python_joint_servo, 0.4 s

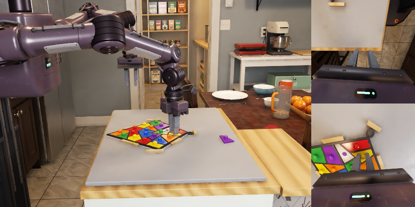R joints 96 1 -116 60 -70 18 -63, 570 -15 34, 0 0 -100, 55 -83 0, 13. L joints 132 64 -127 123 -82 15 -130, 396 288 153, 0 0 -100, -100 8 0, 27. Torso joints 758. Base. Camera 497 -1047 443, 1 96 -28, 100 -1 -2
right.servo_j([1.682, 0.018, -2.032, 1.043, -1.221, 0.319, -1.099])
right.gripper.move(0.013)
left.servo_j([2.312, 1.115, -2.219, 2.150, -1.435, 0.270, -2.272])
left.gripper.move(0.027)
torso.move(0.758)
base.move(0.000, 0.000, 0.000)

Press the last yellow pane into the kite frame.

right.servo_j([1.676, 0.005, -2.039, 1.020, -1.224, 0.327, -1.108])
right.gripper.move(0.028)
left.servo_j([2.308, 1.112, -2.220, 2.143, -1.432, 0.270, -2.275])
